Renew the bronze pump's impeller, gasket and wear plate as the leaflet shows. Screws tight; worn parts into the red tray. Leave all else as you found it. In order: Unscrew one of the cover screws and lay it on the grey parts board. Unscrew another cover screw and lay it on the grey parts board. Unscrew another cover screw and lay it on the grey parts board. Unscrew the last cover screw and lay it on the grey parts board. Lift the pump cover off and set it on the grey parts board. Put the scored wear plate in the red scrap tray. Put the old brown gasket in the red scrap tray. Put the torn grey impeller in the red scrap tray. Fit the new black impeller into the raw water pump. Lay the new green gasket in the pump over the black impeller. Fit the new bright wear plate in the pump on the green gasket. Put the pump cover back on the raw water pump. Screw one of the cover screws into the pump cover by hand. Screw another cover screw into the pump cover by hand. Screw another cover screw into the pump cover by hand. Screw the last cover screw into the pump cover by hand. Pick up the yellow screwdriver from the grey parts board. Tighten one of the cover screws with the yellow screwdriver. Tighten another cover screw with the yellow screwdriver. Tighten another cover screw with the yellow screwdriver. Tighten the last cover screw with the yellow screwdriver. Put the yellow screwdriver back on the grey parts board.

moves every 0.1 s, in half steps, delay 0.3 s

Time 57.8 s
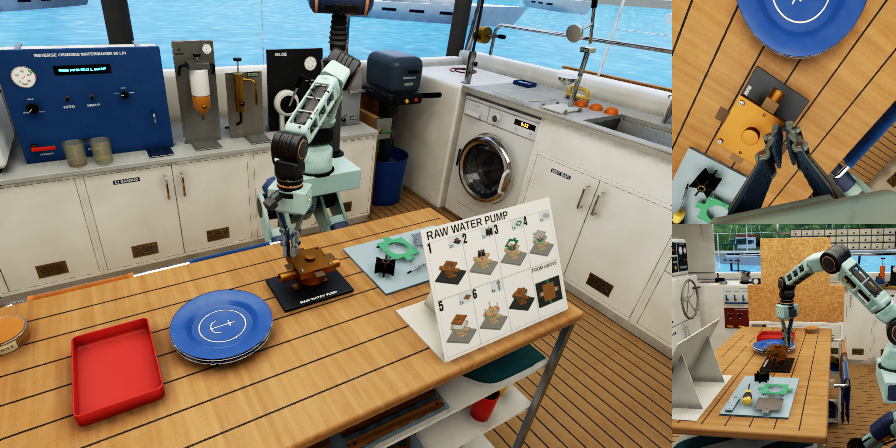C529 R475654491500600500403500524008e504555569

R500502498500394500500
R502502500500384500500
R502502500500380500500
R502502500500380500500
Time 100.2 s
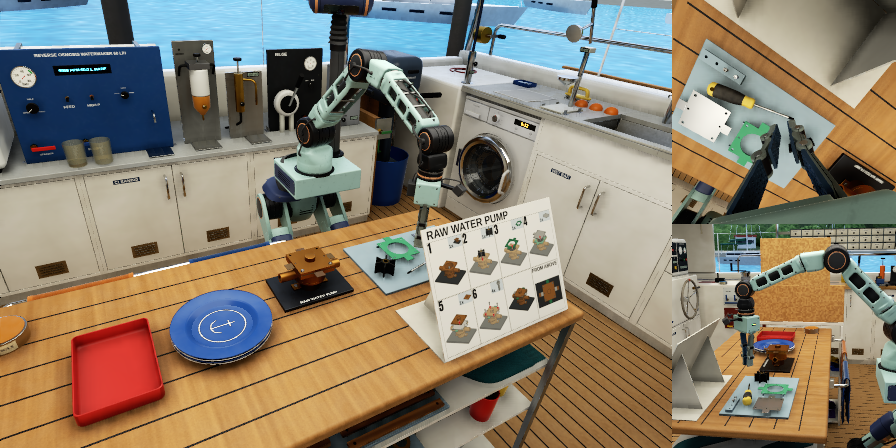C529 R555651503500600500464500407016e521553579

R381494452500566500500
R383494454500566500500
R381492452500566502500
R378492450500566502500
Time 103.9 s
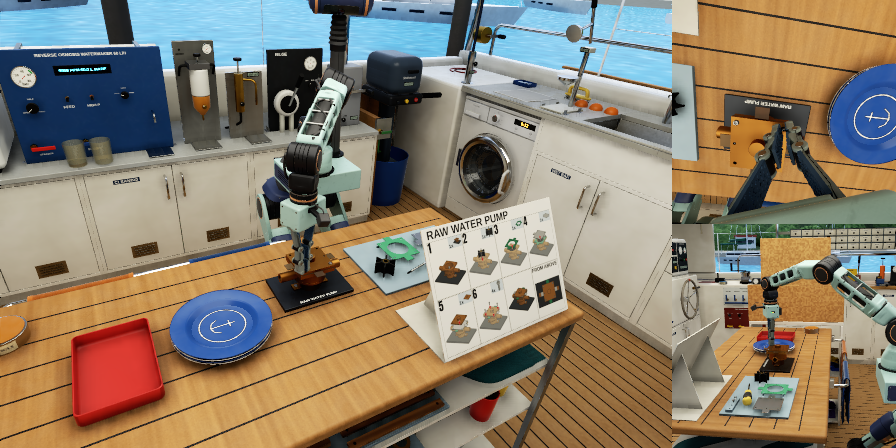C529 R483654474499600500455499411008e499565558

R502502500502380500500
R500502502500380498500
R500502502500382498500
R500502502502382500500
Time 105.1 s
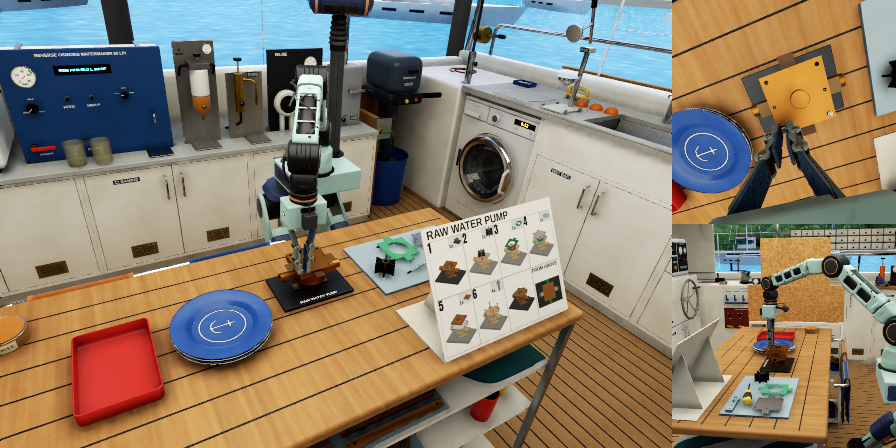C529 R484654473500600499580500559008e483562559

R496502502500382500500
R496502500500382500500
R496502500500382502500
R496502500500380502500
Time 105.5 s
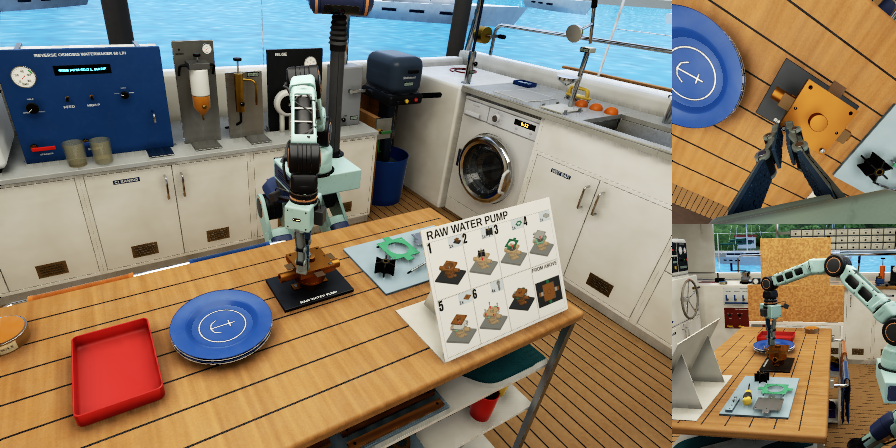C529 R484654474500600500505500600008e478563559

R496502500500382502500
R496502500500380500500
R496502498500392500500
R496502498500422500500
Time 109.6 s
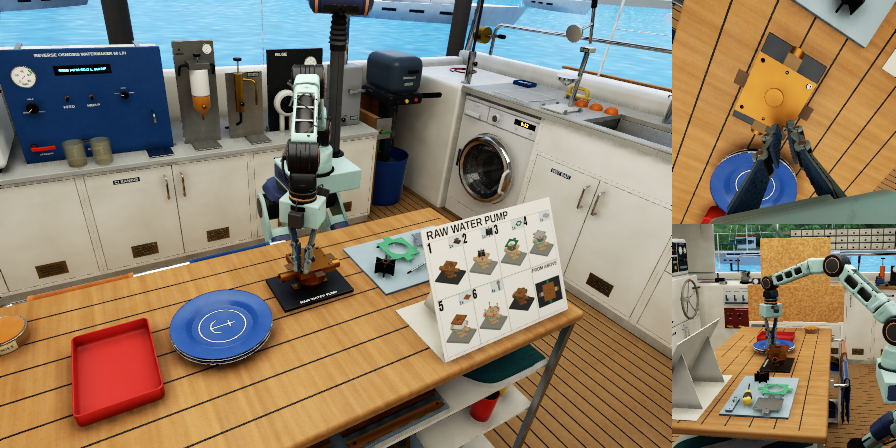C529 R484654474500600500585500447013e485562559

R500500500500618500500
R502500500500618500500
R500502500500616500500
R498502500500618500500
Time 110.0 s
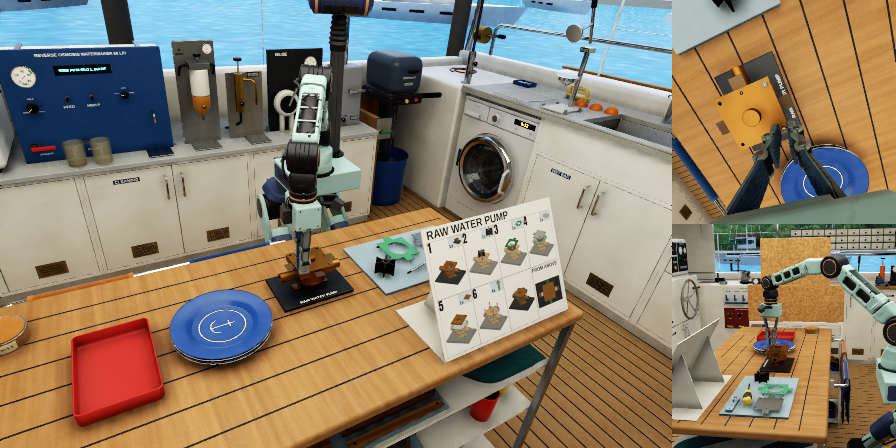C529 R483654474500600500513500401013e489563559

R500502500500618500500
R502502500500618500500
R500504500500606500500
R500504500500574500500
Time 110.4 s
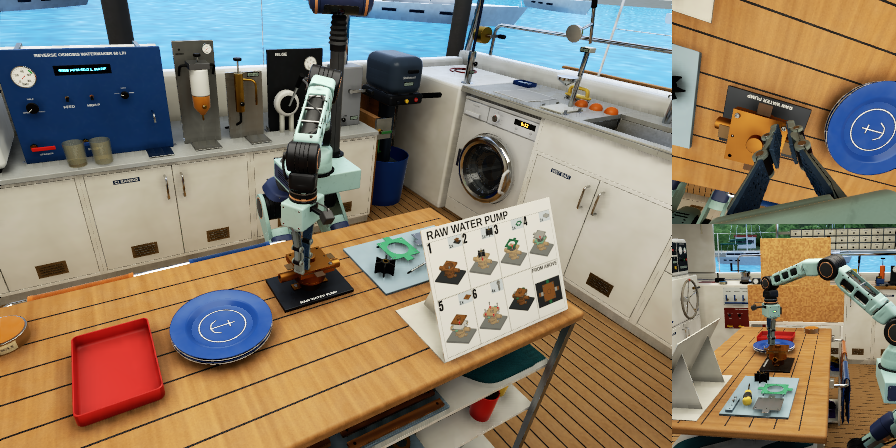C529 R483654474500600500432500427013e495564559

R500502500500548500500
R500502500500540500500
R500504500500538500500
R500506502502538500500e530514494
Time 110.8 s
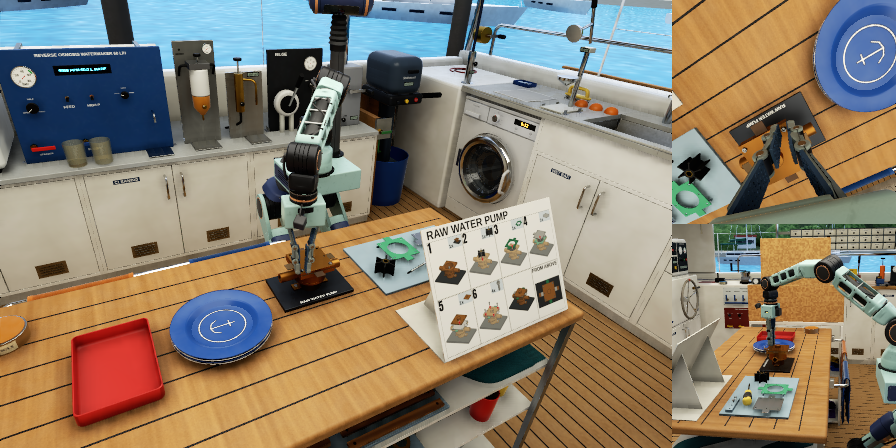C529 R483654474500600500401499485013e499565558

R500506500500532500500e550524493
R502506500500516500500
hold
hold
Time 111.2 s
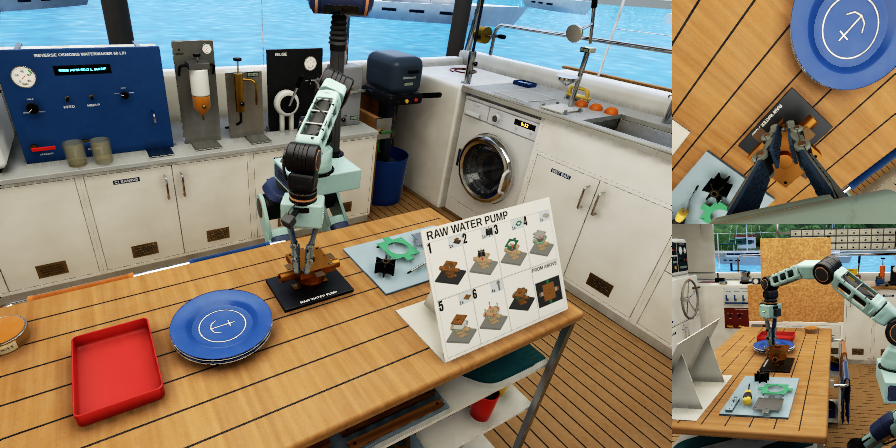C529 R483654474500600500401500514013e504567557

R502506500500500500487
hold
hold
hold
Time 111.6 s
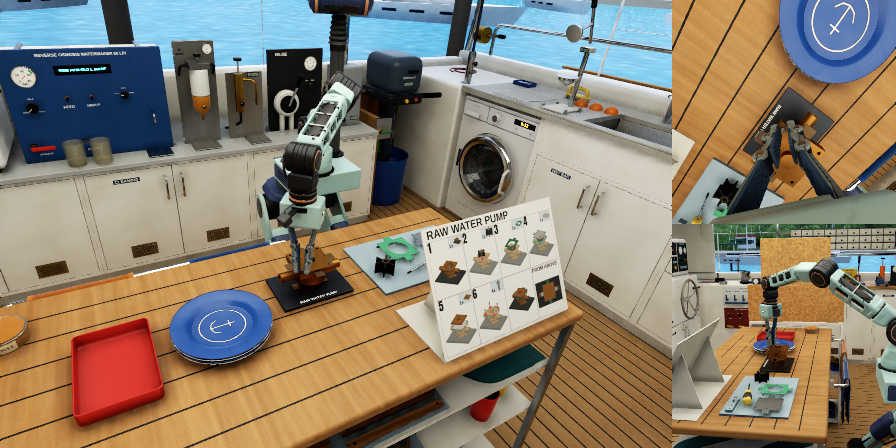C529 R483654474500600500402500519013e506568557

R500504500500480500500
R500504500500434500500
R500504500500396500500
R500504500500382500500
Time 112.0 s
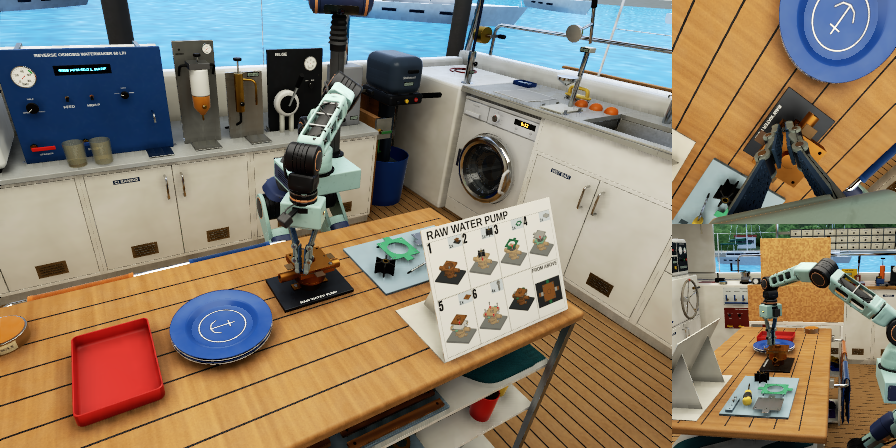C529 R484654473500600500402500518008e506568557

R500504500500378500500
R500504500500378500500
R500504500500380500500
R500504500502378500500
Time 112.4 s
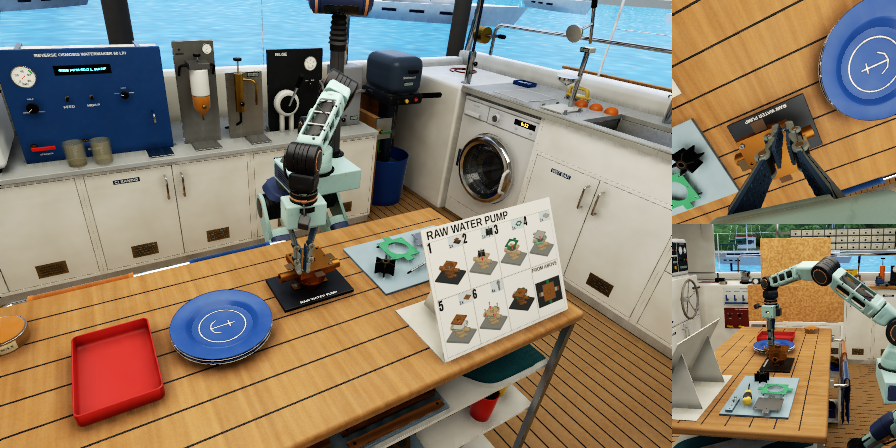C529 R484654473500600500415499447008e501566558

R500504500502378500500
R500504500500378500500
R500504502500380500500
R500504500500378500500
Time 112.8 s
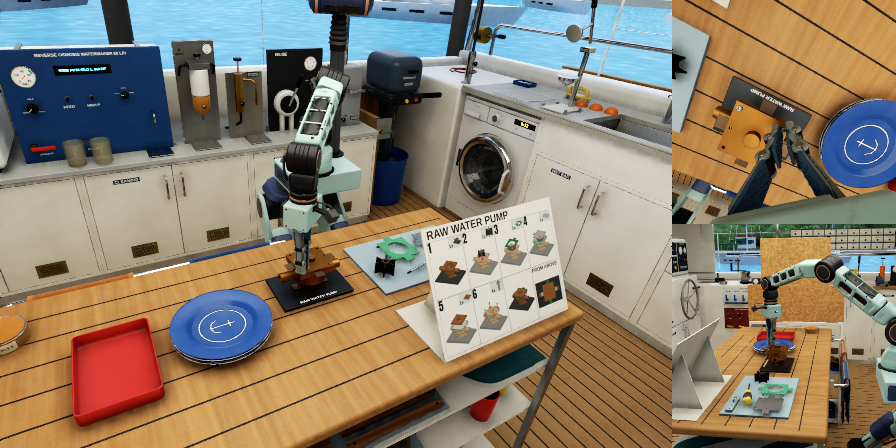C529 R484654473499600500488500401008e496564558

R500504500502378500500
R500504500502380500500
R500504502500378500500
R500502502500378500500
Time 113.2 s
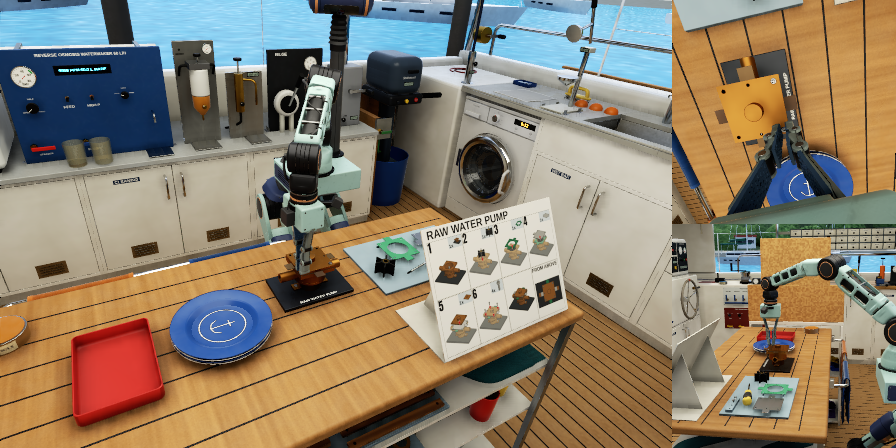C529 R484654473499600500569500428008e491563559

R498502502500378500500
R498502502502380500500
R498502500502378500500
R498502500500378502500
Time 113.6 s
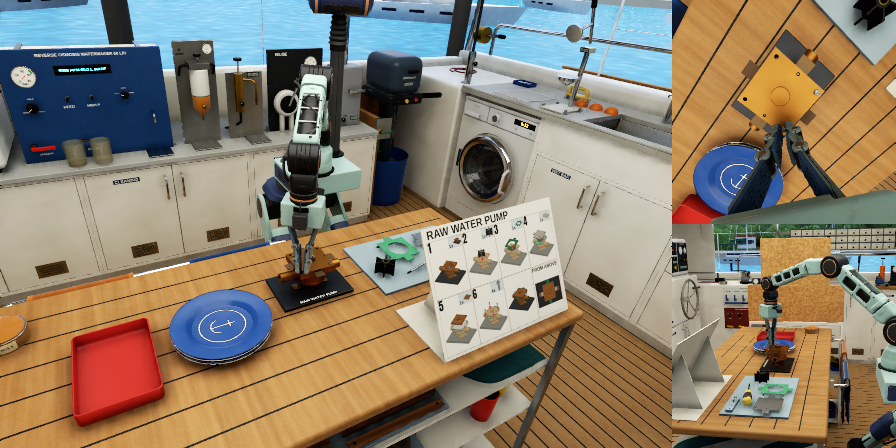C529 R484654473500600499600500508008e485562559

R498502502500380500500
R498502500500380500500
R498502500500382500500
R498502500500380500500
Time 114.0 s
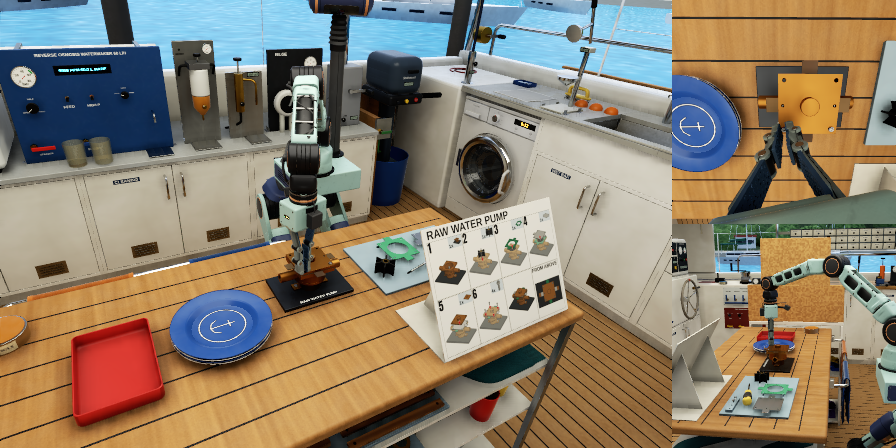C529 R484654473500600500555500583008e480563559

R498502500500380502500
R498502500500380502500
R498502500500382500500
R498502500500380500500
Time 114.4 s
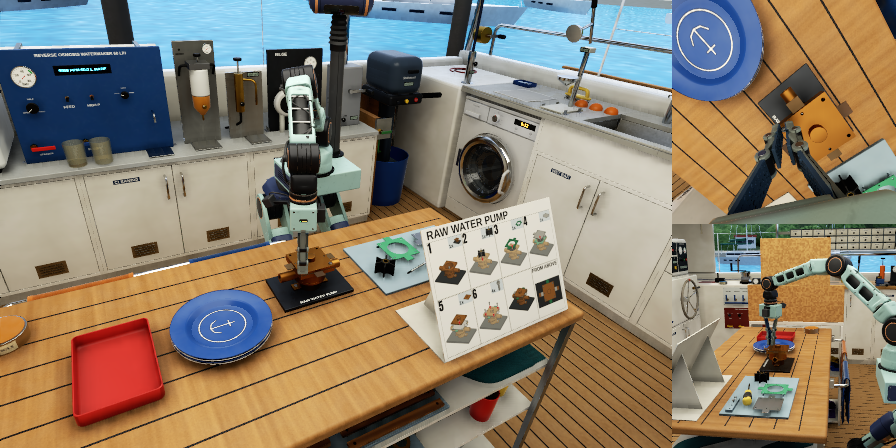C529 R484654474500600500470500595008e475564558

R498502500500394500500
R498502500500424500500
R498502500500450500500
R498502500500460500500
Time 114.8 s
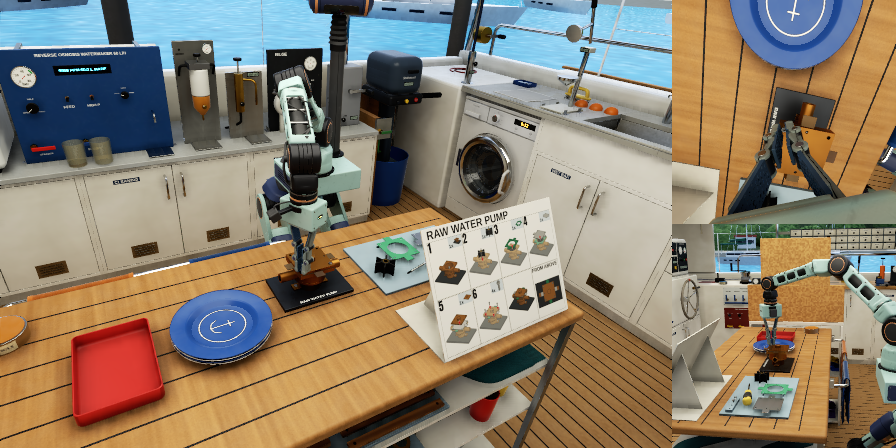C529 R484654474499600500407499538008e470566558

R498502500500462500500
R498504500500464500500e476512498
R498504500500466500500e449528493
R496502500500478500500e454528495
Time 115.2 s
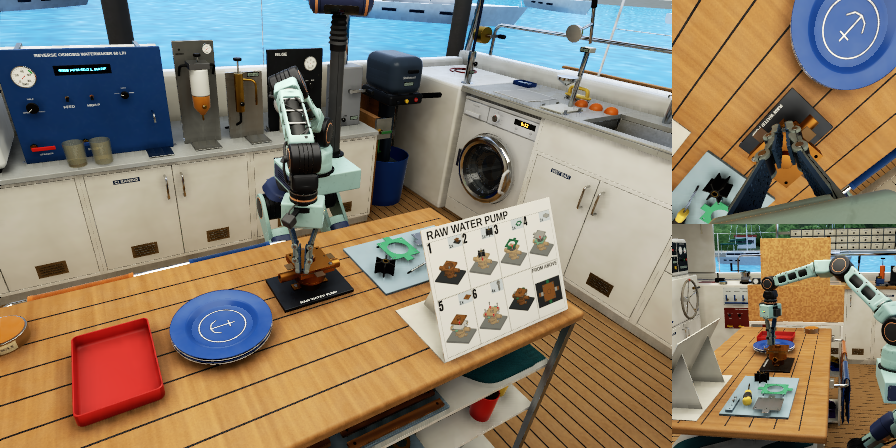C529 R484654474500600500400500500008e468566558

hold
hold
hold
R498502500500502500510
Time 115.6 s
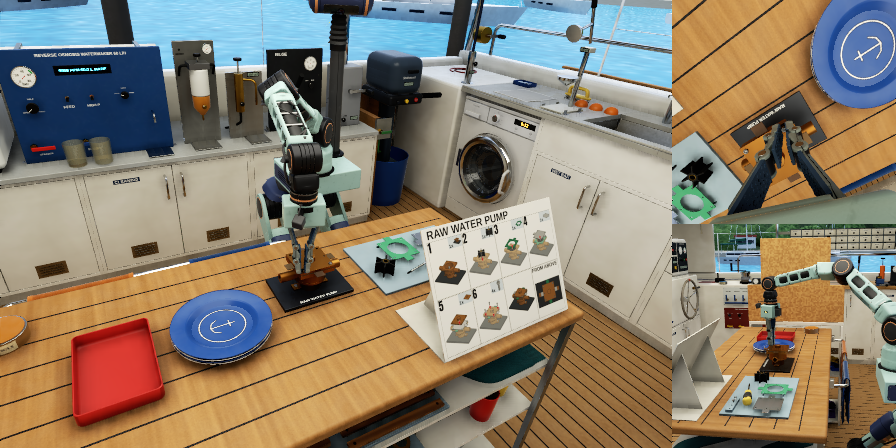C529 R484654474499600500402499480008e461571557

R498502500500502500505
hold
hold
R500502500500526500500
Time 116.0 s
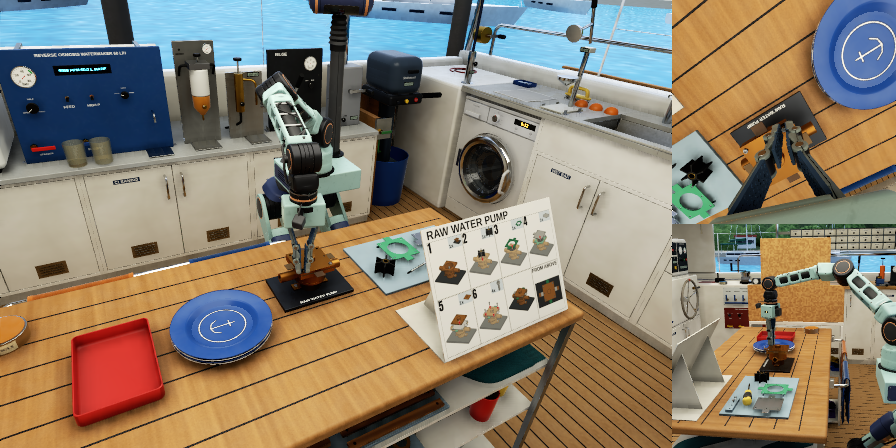C529 R484654474500600500402500480012e461570557

R500498500500574500500
R500498498500608498500
R500496498500618498500
R500494500500618500500
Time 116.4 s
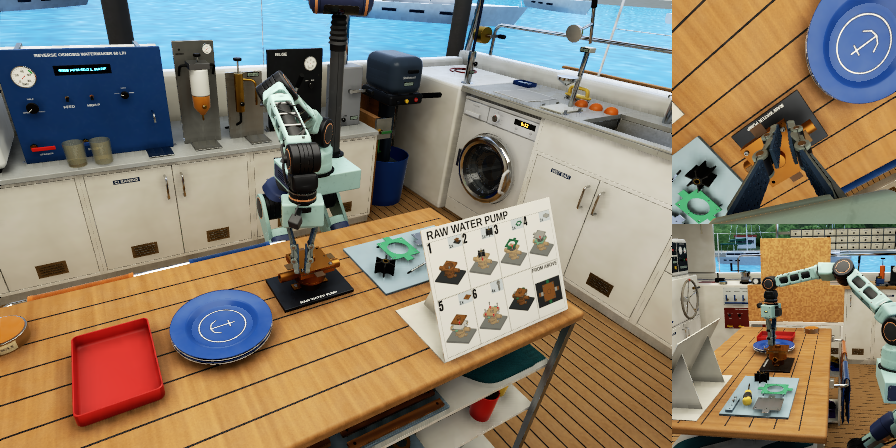C529 R483654474500600500400500505013e462569558

R502496500500620500500
R502498500500618500500
R500500500502618500500
R500500500500620500500
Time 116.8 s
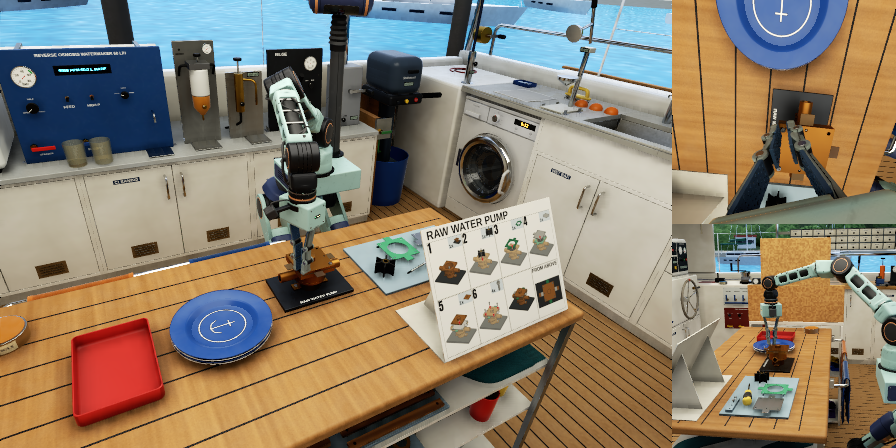C529 R483654474500600500441500581013e467566558

R500500500500620500500e518492501
R500500500500618500500
R500502500500618498500
R502500500500618498500
